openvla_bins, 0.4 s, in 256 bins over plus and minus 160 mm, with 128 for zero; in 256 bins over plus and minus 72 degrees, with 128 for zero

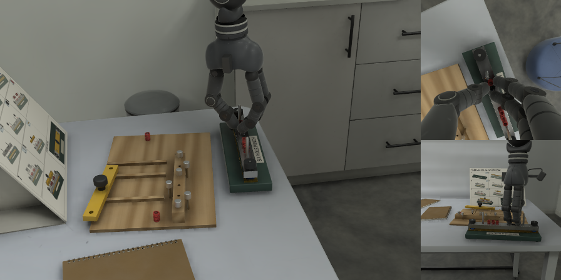R 58 -40 1082, 10 87 49, 94 8 -34, 2, tips 0 -14 176, 15 13 178, -15 10 178. Camera 553, -3 -88 -48

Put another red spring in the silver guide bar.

128 128 128 128 128 128 21 128 124 128 128 134 129 128 133 128
